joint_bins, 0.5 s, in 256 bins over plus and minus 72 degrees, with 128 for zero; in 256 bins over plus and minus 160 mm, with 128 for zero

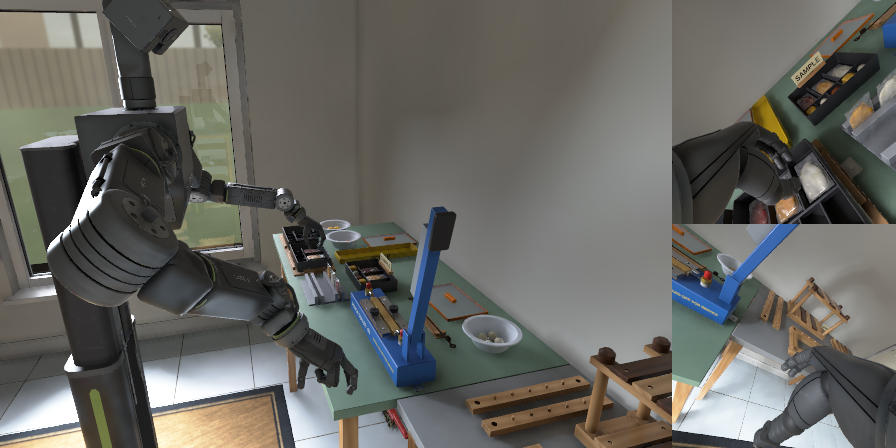R joints 17 87 -66 131 6 -55 100, 344 -358 143, 0 0 -100, 94 -34 0, 74, tips 13 -4 105, 20 83 106, 6 83 105, -9 34 55, -18 33 50. L joints 1 53 -12 86 48 -42 7, 484 439 91, 0 0 -100, -100 -1 0, 20, tips 13 -24 104, 20 -57 105, 5 -56 105, -9 -34 55, -18 -33 50. Torso joints 865. Base. Camera 218 -972 652, 23 92 -32, 97 -25 -2

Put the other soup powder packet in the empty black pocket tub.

128 128 128 128 128 128 128 236 128 128 128 128 128 128 128 128 128 128 128 128 128 128 128 134 112 121 143 99 111 149 64 128 131 128 128 128 128 128 127 128 128 128 130 128 128 129 128 128 128 128
